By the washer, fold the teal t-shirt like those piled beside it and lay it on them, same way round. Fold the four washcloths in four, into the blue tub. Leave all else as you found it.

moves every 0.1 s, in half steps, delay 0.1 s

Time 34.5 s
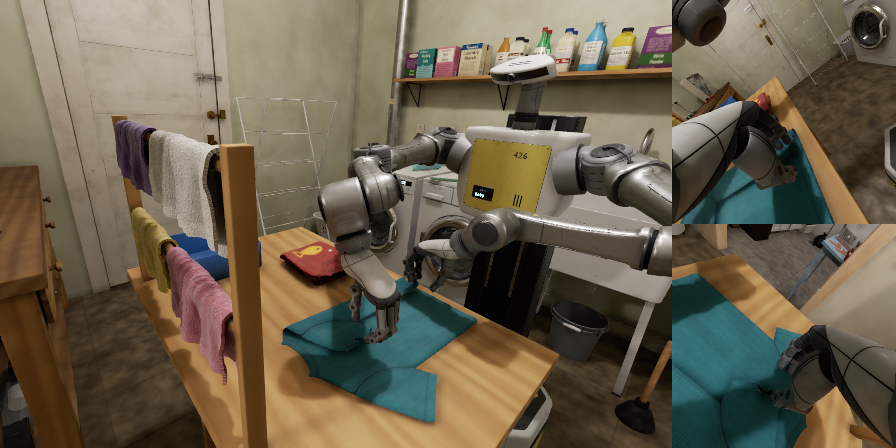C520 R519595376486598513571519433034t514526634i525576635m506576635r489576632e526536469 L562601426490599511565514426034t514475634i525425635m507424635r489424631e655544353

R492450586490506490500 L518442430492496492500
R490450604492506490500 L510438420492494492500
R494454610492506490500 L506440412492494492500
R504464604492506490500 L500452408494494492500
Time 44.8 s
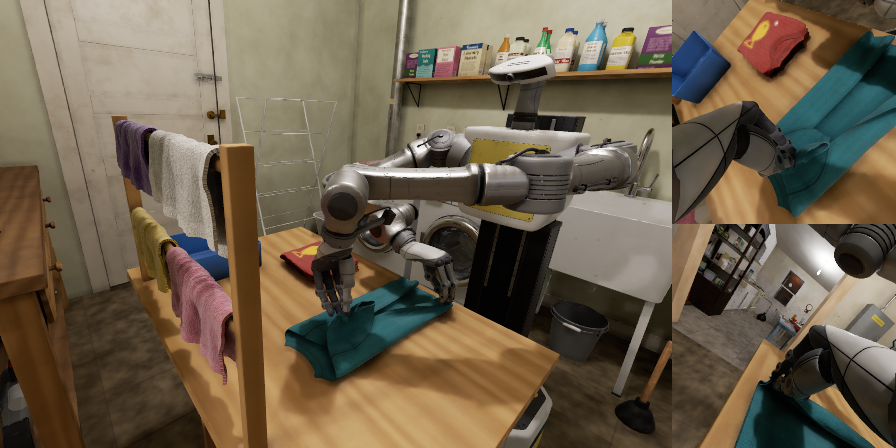C520 R571605415533587463557450435000t517542635i526555636m506554635r489551632e507569530 L507596386520590462543457421000t517459635i525446636m509447637r489448632e591530393

R498506504494500496500t505538481 L494520516494506498500t505461480
R500506504496500496500t505538481 L496518512494504498500t505461480
R500504504496500496500t505538481 L496516510494504498500t505461480
R502502504t505538481 L500508508t505461480
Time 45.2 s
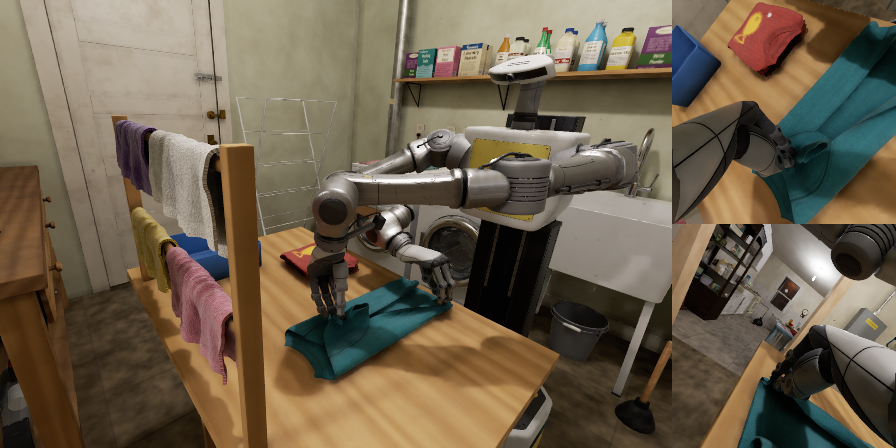C520 R570606415535584460556446437000t517542635i526555636m506554635r489551632e507569532 L505600388521589458540454421000t517459635i525446636m509447637r489448632e588532398

Rt505538481 Lt505461480
Rt505538481 L506498500t505461480
Rt505538481 Lt505461480
Rt505538481 Lt505461480
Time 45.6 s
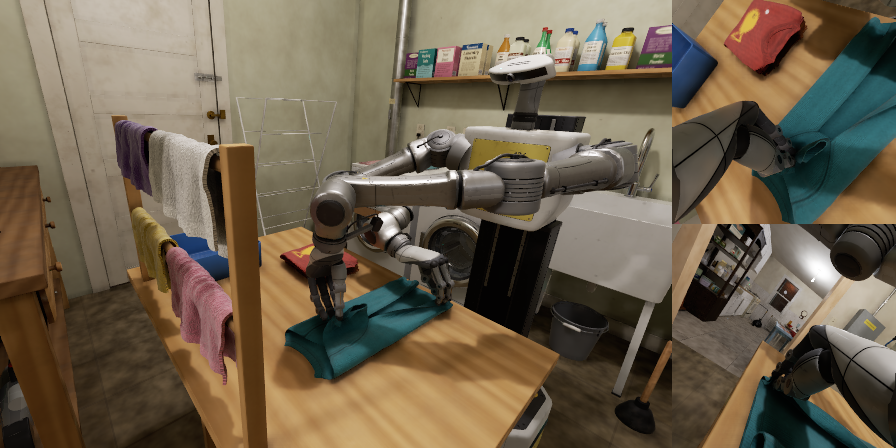C520 R570606416536584459556446437000t517542635i526555636m506554635r489551632e507569533 L505601388521588457539453421000t517459635i525446636m509447637r489448632e587533400

Rt505538481 Lt505461480
R506498500t505538481 L506496502t505461480
R508498498t505538481 L508496502t505461480
Rt505538481 L508498500t505461480
Rt505538481 Lt505461480
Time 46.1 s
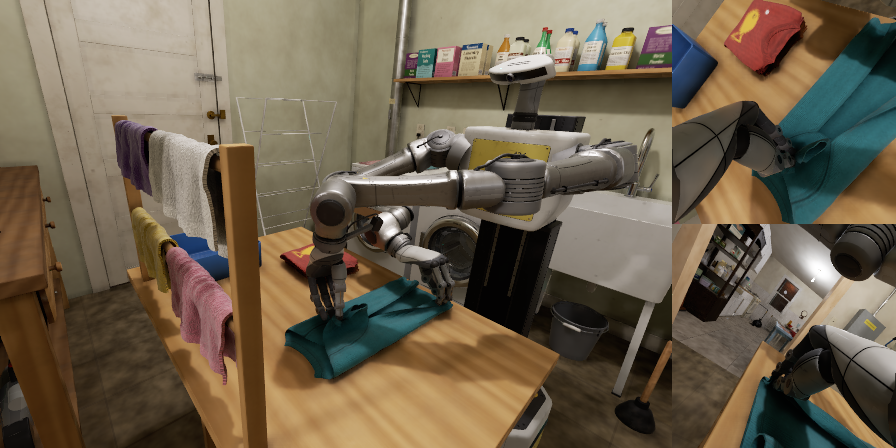C520 R570606415536584459555446437000t517542635i526555636m506554635r489551632e507570532 L505601389521588457539453421000t517459635i525446636m509447637r489448632e587533399

Rt505538481 Lt505461480
Rt505538481 Lt505461480
Rt505538481 Lt505461480
Rt505538481 Lt505461480
Rt505538481 L508500500t505461480
R504500502t505538481 L510504496t505461480
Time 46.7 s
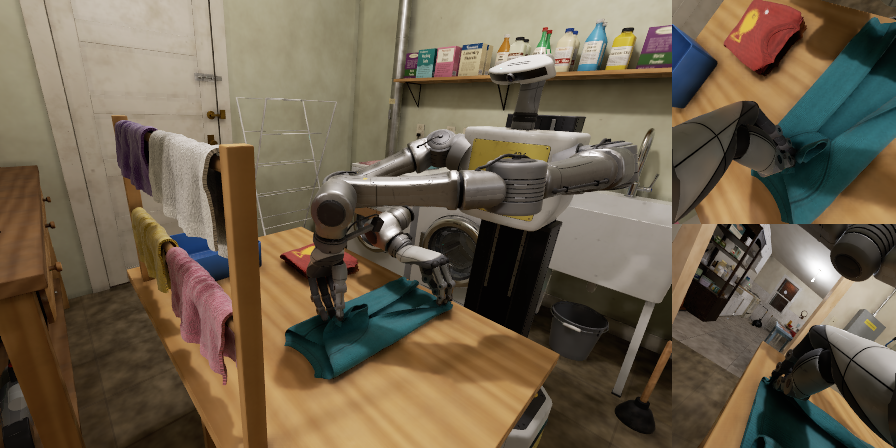C520 R570606415536584459556446437000t517542635i526555636m506554635r489551632e507570532 L505601389521588457539453421000t517459635i525446636m509447637r489448632e588533399

Rt505538481 L510508494498500498500t505461480
R502502502t505538481 L512510492496500498500t505461480
Rt505538481 L512510494t505461480
R502502502t505538481 L512508494498500500500t505461480
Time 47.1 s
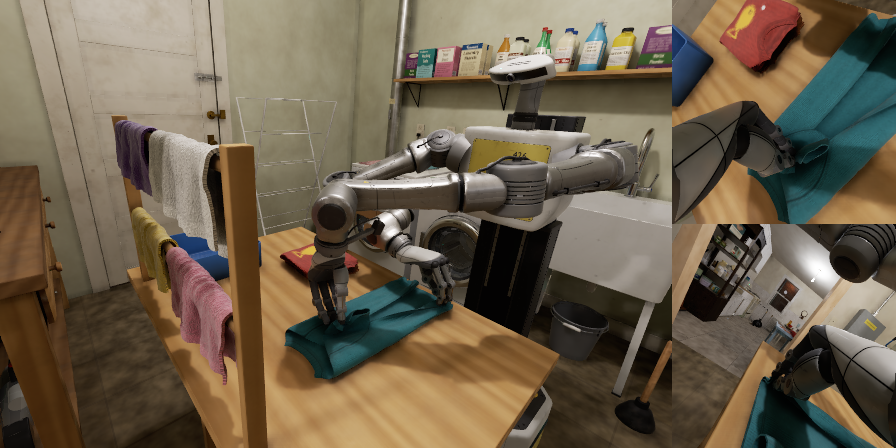C520 R570606416536584459556446437000t517542635i526555636m506554635r489551632e507570533 L506603387522587456539451422000t517459635i525446636m509447637r489448632e588534398

Rt505538481 L510504496498500498500t505461480
Rt505538481 L506502498t505461480
R504498500t505538481 Lt505461480
Rt505538481 Lt505461480
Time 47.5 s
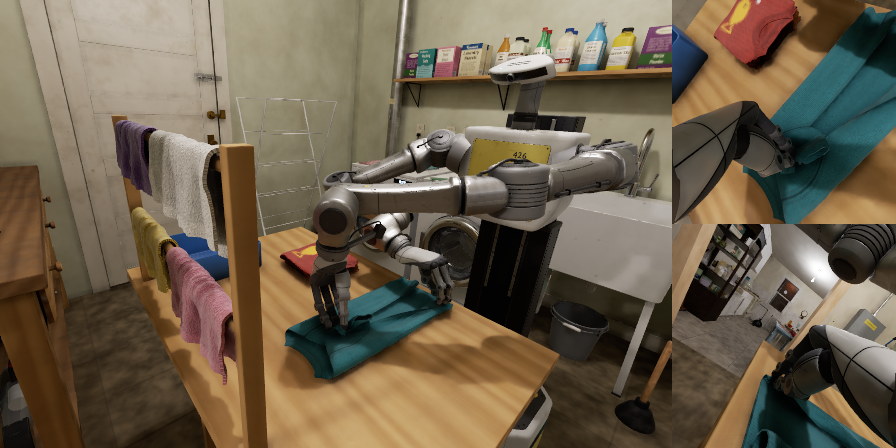C520 R570607416536584459555446437000t517542635i526555636m506554635r489551632e507570533 L507604386522586455538450422000t517459635i525446636m509447637r489448632e588535398

Rt505538481 Lt505461480
Rt505538481 Lt505461480
Rt505538481 Lt505461480
Rt505538481 L506496500t505461480
Rt505538481 Lt505461480
Rt505538481 Lt505461480
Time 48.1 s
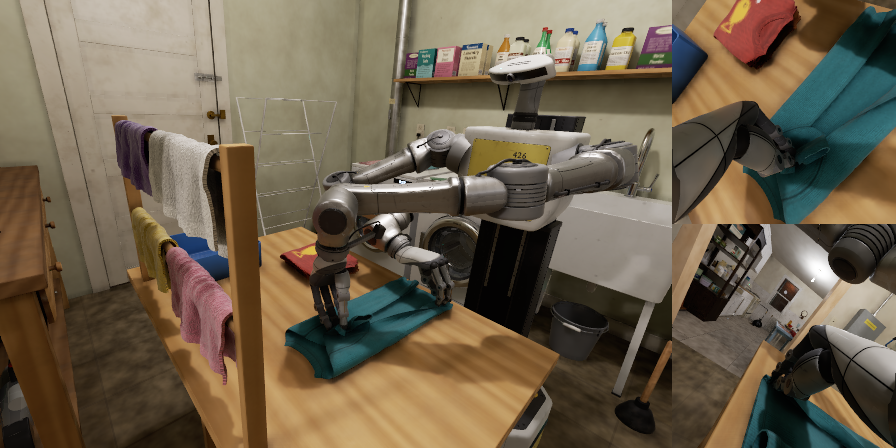C520 R570607416536584459556446437000t517542635i526555636m506554635r489551632e507570533 L507604386522586455538450422000t517459635i525446636m509447637r489448632e588535398

Rt505538481 Lt505461480
Rt505538481 Lt505461480
Rt505537481i493478489m500489494 Lt505462481m497512492
R504498500502500502500t502524489i496491496m500498497r500507501 L504500502t503475489i497509496m498503496r500493501
R502498500504500504500t499500498i499509501m500512500r500516501 Lt499500498i500490500m499487499r500483501
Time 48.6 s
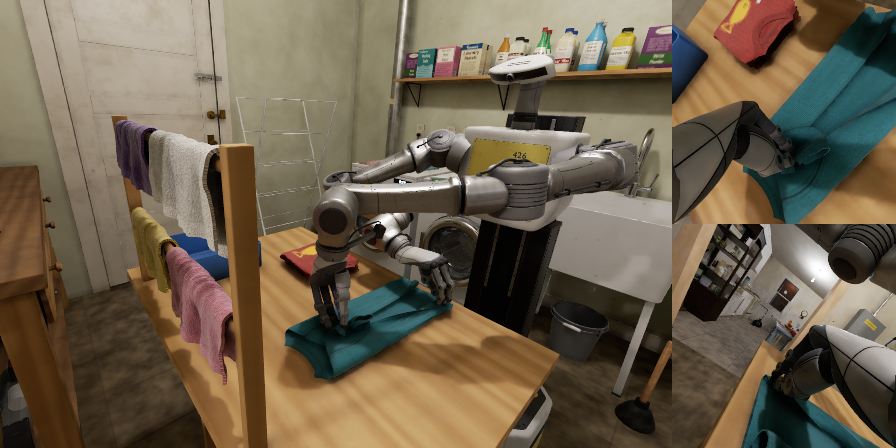C520 R570607416535584459556446437000t517542634i526556636m508555635r489553632e507570533 L507604386522586455538450422000t517458635i525445636m505447636r489447632e588535398

R502498502504500504500t497483500i500519500m499520500r500524500 L504500504t497516500i500481501m501480501r500480500
R502498504506500504500t497480500i499520498m500519500r500520500 L502498504t497521500i500480499m500483500
R500498504506500504500t497482500m500513500r500511499 L500498506i499484499m500486499r500491499
R500498504504500504500t499494500i500506499m500505500 L500498506t499506500i499494499m500493499r500494499
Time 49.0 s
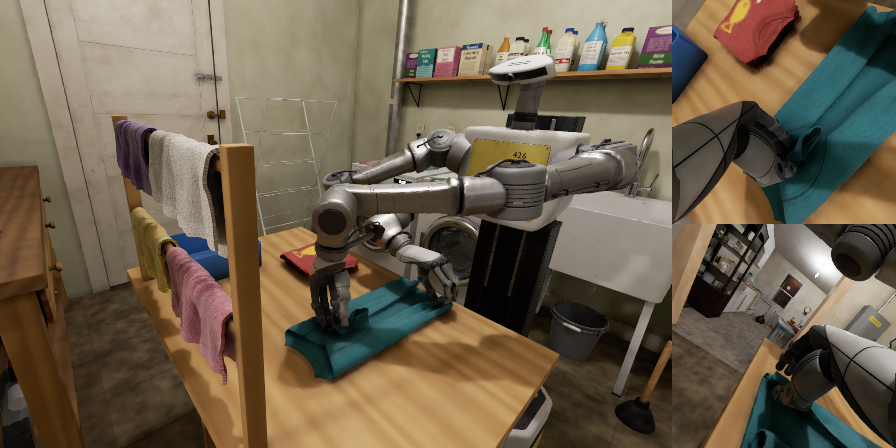C520 R569607416533587463557450435034t514525634i525576635m507576635r489577632e507568532 L507605387522587455538450422033t514475634i525424635m506427635r489427632e587535399

R498498506504500504500 L500500508i500499500
R498498508506500506500i500499501 L500498508500500502500
R498498508512500512500 L498496508506496506500
R498498508518500516500 L496496510514494508500
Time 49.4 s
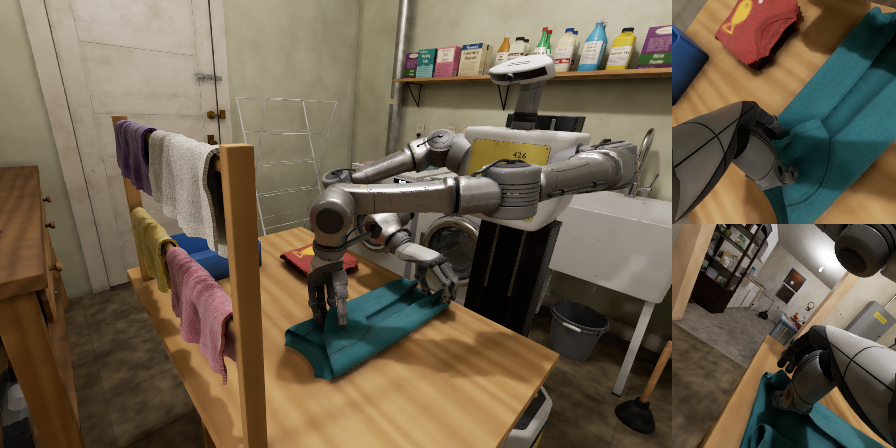C520 R568607418530589466559455433037t514524634i525577635m507577635r489577632e506567532 L505605388522587456539450422036t514476634i525423635m506423635r489423631e587535401

R494496510522500518500 L494496512516494508500
R490498514524500521500 L492496514516494508500
R488498516522500520500 L494494514516492508500
R490496516520500518500 L496492512516492510500
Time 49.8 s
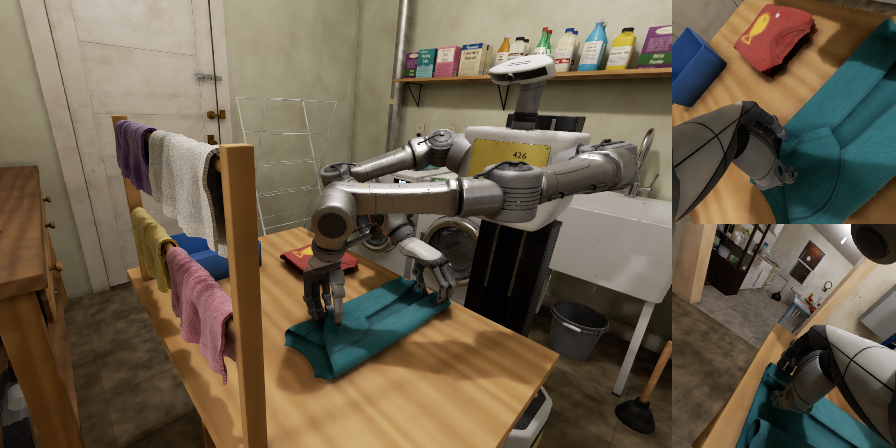C520 R565607421517597481564474427036t514524634i525577636m507577635r489577632e504561528 L503605391519593467545462419036t514476634i525423635m506423635r489423631e587536400

R490492516516502514500 L498486510516492510500e512496484
R488486518512502510500 L502478506516490510500
R486478520508504506500 L504464506516490512500
R486470520504504504500 L508456506516490512500
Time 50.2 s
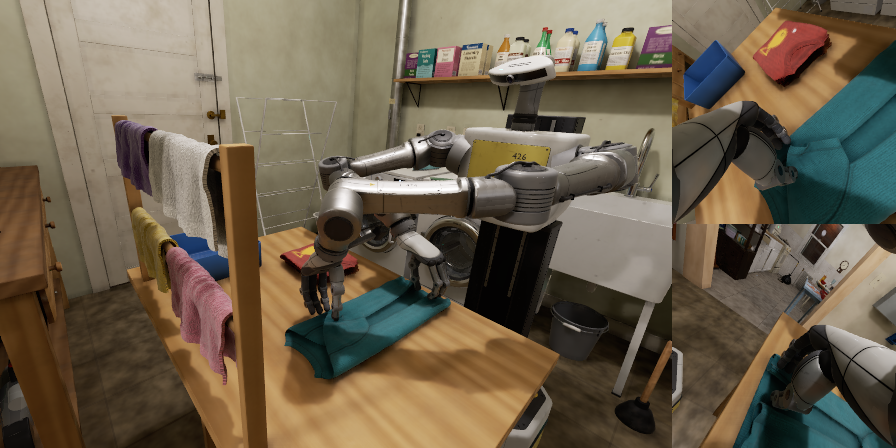C520 R562605425508599491564488424036t514524634i525577636m507577635r489577632e502555526 L501602394514597479553475419036t514476634i525423635m506423635r489423631e590535395

R488468520504506504500 L512458504514488510500
R484470520506508504500 L516460502512486508500
R482470520504512502500 L526464499510484508500
R478468522504514502500 L538466493508480506500
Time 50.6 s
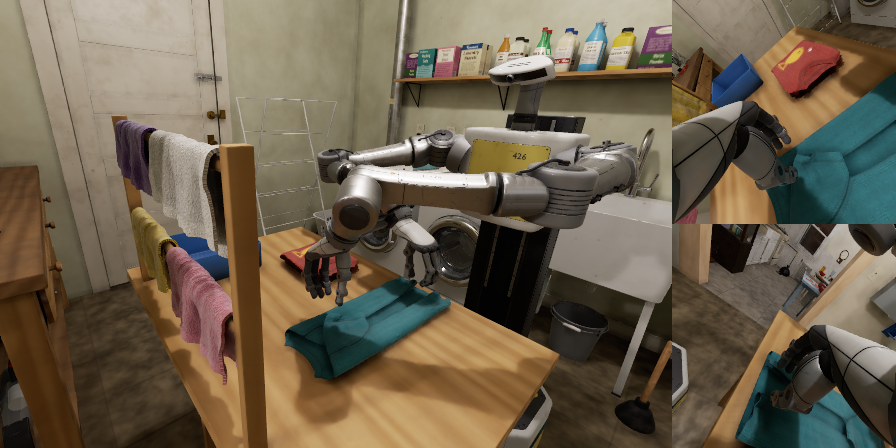C520 R557598430505600494559492420036t514524634i525577636m507577635r489577632e500548531 L504592395507599490563487424036t514476634i525423635m506423635r489423631e601532381

R478466522504514504500 L552468489506478506500
R478466522504514504500 L564468487506478506500e577476438
R478468522504516502500 L572470484506478506500
R476468519504516502500 L576470484506480504500
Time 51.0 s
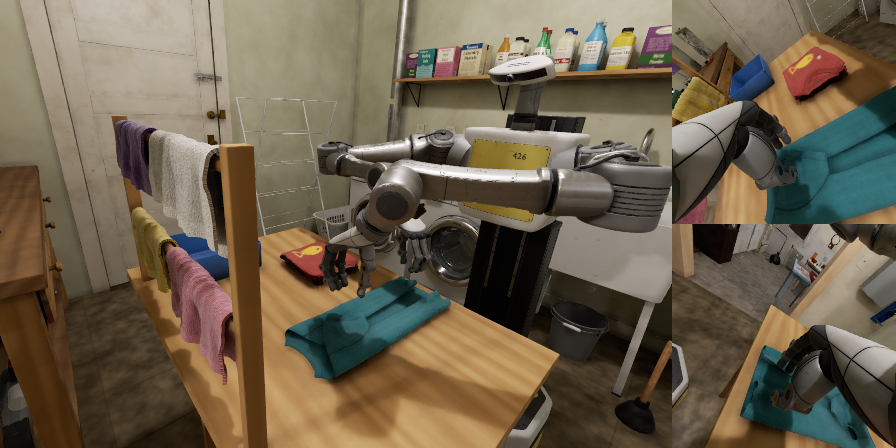C520 R552592435502600496551495414036t514524634i525577636m507577635r489577632e500543536 L514586392504600494574493433036t514476634i525423635m506423635r489423631e613528370

R478472520504516502500 L580476486506480504500
R478478520506516502500 L580480490506478504500
R482484518504514502500 L576486494506478504500
R486488516504514504500 L570490498504480504500
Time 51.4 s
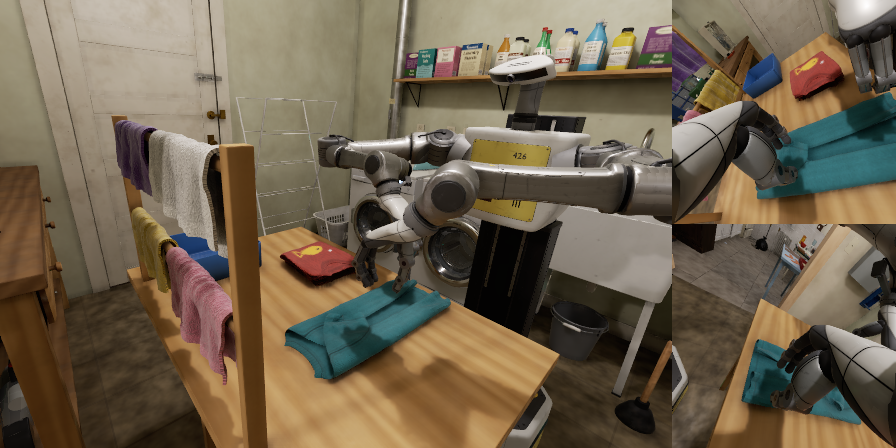C520 R547587439501600499541498409036t514524634i525577636m507577635r489577632e499538542 L530582390501600498584498446036t514476634i525423635m506423635r489423631e633523359

R488494516502518502500 L566496503502480502500
R488498514500518500500e502496516 L564500509502482500500e560486485
R490500514500518500500 L562502513502482500500e554488489
R492498514500518500500 L562502515500482498500e550496491
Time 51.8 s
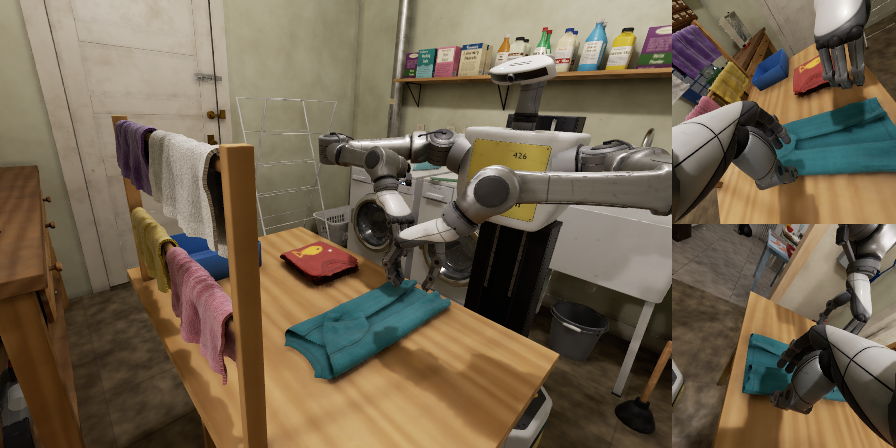C520 R544586442500600500529500404036t514524634i525577636m507577635r489577632e499537546 L544581390499600499591501459036t514476634i525423635m506423635r489423631e649521354

R492498514500518500500 L566506517500482498500
R492498512500518500500 L566506519502482500500
R492500510500518502500 L565510523502482500500
R494500510500520502500 L565514525500482498500
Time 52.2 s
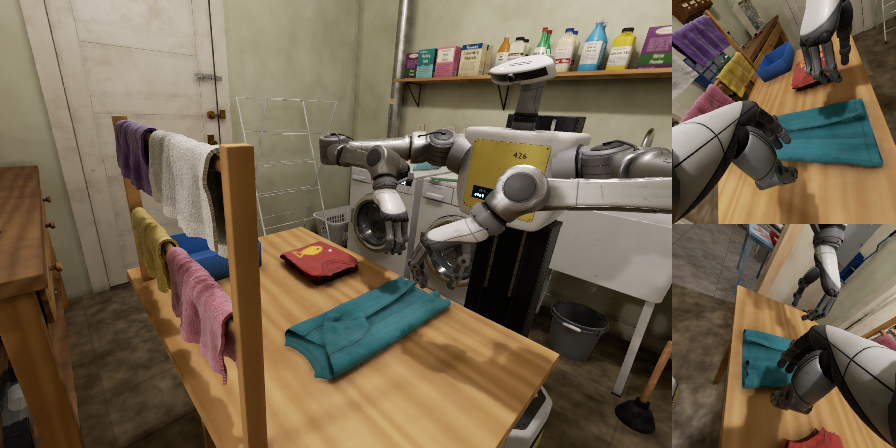C520 R541586445500600500514500401036t514524634i525577636m507577635r489577632e500538550 L559583394499600500596501474036t514476634i525423635m506423635r489423631e665522352

R496498508500520500500 L565518529500482498500
R496498508500516500500 L559516529500484500500
R498498504500510500500 L538510519500490500500
hold
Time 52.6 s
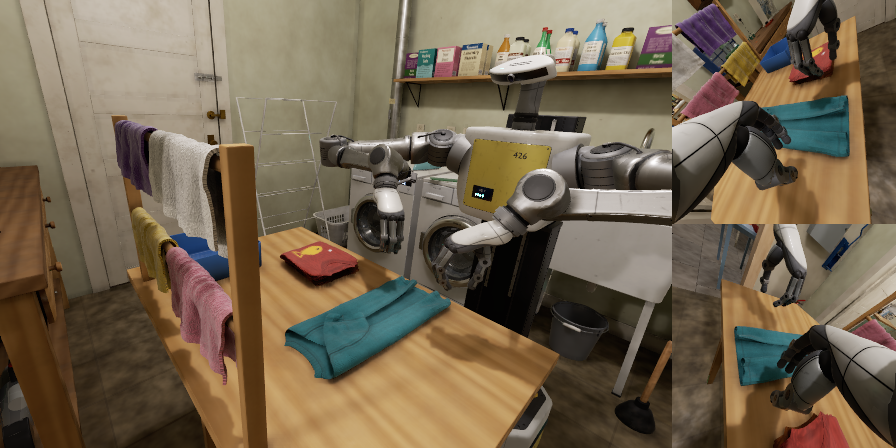C520 R540586446500600499503499400036t514524634i525577636m507577635r489577632e500540551 L571586399499600499599501484036t514476634i525423635m506423635r489423631e672525351

hold
hold
hold
hold
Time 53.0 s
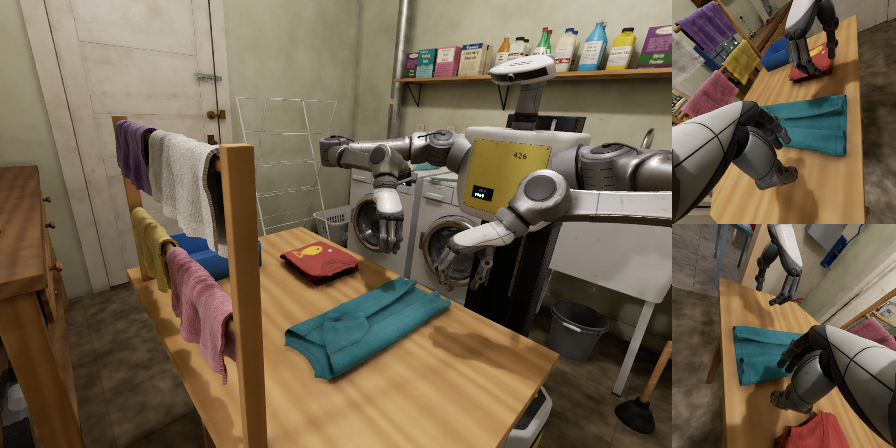C520 R540586446500600500502500400036t514524634i525577636m507577635r489577632e500540551 L571586399500600500599500485036t514476634i525423635m506423635r489423631e673526351

R502500502 L500498502
hold
R500500502502500500500 L500500502
hold
R502498502
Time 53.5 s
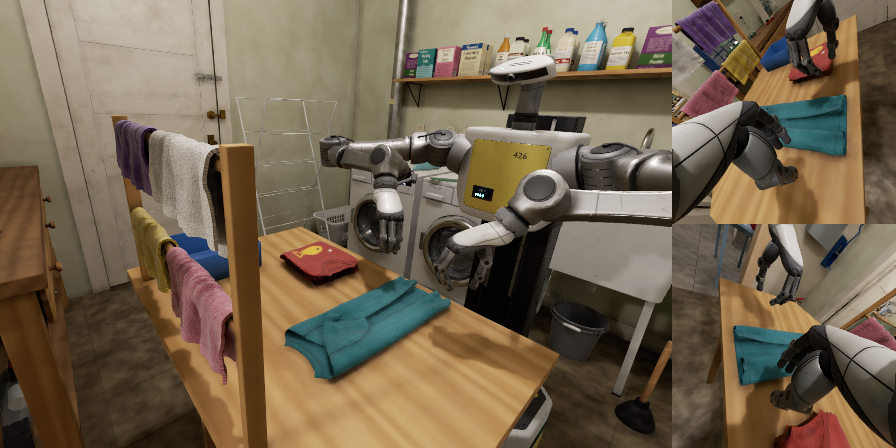C520 R540586446500600500502500400036t514524634i525577636m507577635r489577632e500540551 L571586399500600500599500485036t514476634i525423635m506423635r489423631e672526351

Rr500501500
R506504500498502500500t500499500i500502500m500502501r500502500 L502502510500496500500t500502500i500498500m500498500r500498500
R512512496498508502500 L501510524500492502500
R516516494498512502500m500501500 L499518532500488504500
